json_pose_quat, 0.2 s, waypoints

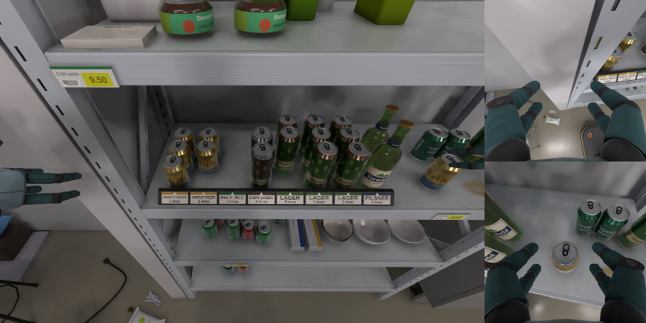R 556 -628 152, 70 12 -70, 17 -99 0, 77, tips 19 -46 131, 19 47 131, -19 47 131, -19 -47 131. L 419 398 206, 70 -10 -71, -14 -99 0, 72, tips 19 44 131, 19 -44 131, -19 -44 131, -19 45 131. Base. Head 0 45. Camera 134 -1 557, 70 0 -71, 0 -100 0
{"right": {"position": [0.556, -0.628, 0.152], "rotation": [0.034, -0.920, -0.079, -0.383], "gripper": 0.077, "thumb": [0.019, -0.046, 0.131], "index": [0.019, 0.047, 0.131], "middle": [-0.019, 0.047, 0.131], "ring": [-0.019, -0.047, 0.131]}, "left": {"position": [0.419, 0.398, 0.206], "rotation": [0.029, 0.922, -0.065, 0.380], "gripper": 0.072, "thumb": [0.019, 0.044, 0.131], "index": [0.019, -0.044, 0.131], "middle": [-0.019, -0.044, 0.131], "ring": [-0.019, 0.045, 0.131]}, "base": [0.000, 0.000, 0.000], "head": [-0.001, 0.786]}

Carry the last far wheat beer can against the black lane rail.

{"right": {"position": [0.572, -0.625, 0.111], "rotation": [0.032, -0.919, -0.077, -0.384], "gripper": 0.078, "thumb": [0.019, -0.047, 0.131]}, "left": {"rotation": [0.030, 0.922, -0.065, 0.380], "ring": [-0.019, 0.044, 0.131]}, "head": [0.001, 0.786]}
